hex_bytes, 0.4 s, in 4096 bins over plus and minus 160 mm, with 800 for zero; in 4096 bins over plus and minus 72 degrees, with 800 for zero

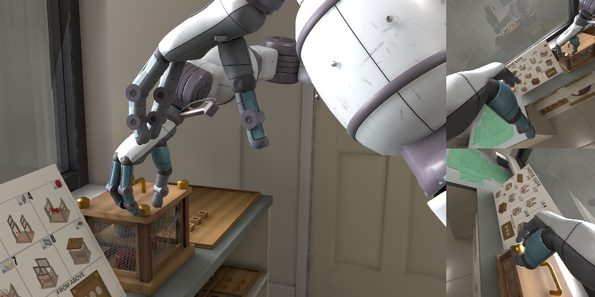R -154 350 1041, 3 100 4, -85 5 -53, 31, tips 21 32 154, 34 84 155, 8 83 154. L -26 132 665, 0 100 -1, 94 0 -33, 119, tips 21 14 152, 30 -130 154, 6 -130 154. Base. Camera 543, 0 23 97, 100 0 0

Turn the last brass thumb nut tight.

7F78087FD7F77D7484BD0800800800800800800800800800800800800800800800000800800800800800800800800800800800800
